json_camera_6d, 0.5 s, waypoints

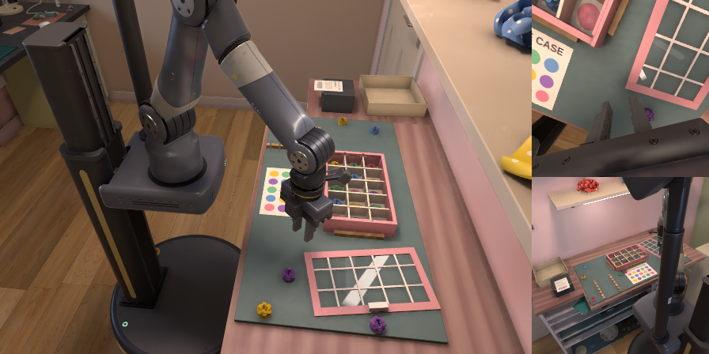R 82 120 850, 0 75 66, 62 52 -59, 28. Base. Camera 734, 0 -75 -66
{"arm": {"position": [0.082, 0.120, 0.850], "rotation": [0.784, -0.409, 0.467, 0.621, 0.519, -0.588], "gripper": 0.028}, "base": [0.000, 0.000, 0.000]}

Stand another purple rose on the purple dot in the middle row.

{"arm": {"position": [0.050, 0.181, 0.808], "rotation": [0.784, -0.405, 0.470, 0.620, 0.519, -0.588], "gripper": 0.028}, "base": [0.000, 0.000, 0.000]}
